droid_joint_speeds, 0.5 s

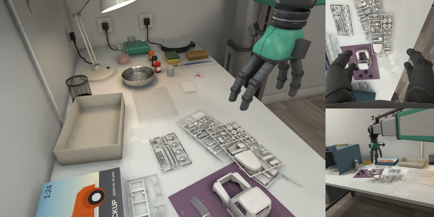R joints 42 153 158 -2 -88 -142, 640 -543 206, 1 -5 -100, -16 99 -5, 126, tips 18 -71 147, 18 70 147, -18 70 147, -18 -70 147. Torso joints 882. Camera 978 -850 473, -78 16 -60, 23 97 -4

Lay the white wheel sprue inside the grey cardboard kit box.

[0.00, 0.000, 0.000, 0.00, 0.00, 0.00, 0.00, 0.000, 0.000, 0.000, 0.000, 0.000, 0.000, 0.000, 0.000, 0.000, 0.000, 0.000, 0.000, -0.079]
